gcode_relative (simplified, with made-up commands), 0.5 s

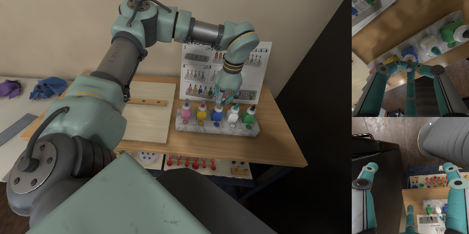R 334 -254 1122, 0 0 -100, 0 100 0, 142, tips 0 -82 147, 71 41 147, -71 41 147. L 527 192 998, 0 0 -100, 57 -82 0, 7, tips 0 10 145, 12 -8 145, -9 -4 145. Base. Head 41 49. Camera 84 51 1399, 50 43 -75, 65 -76 0

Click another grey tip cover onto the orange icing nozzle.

T1 G91 G1 X0.4 Y0.0 Z-0.1
T2 G91 G1 X-11.4 Y13.7 Z38.8 A0.0 B0.0 C0.0 S27.3
T2 M100 (thumb) 0.0 31.1 10.7
T2 M100 (index) 33.3 -19.5 15.9
T2 M100 (middle) -34.9 -19.0 17.3
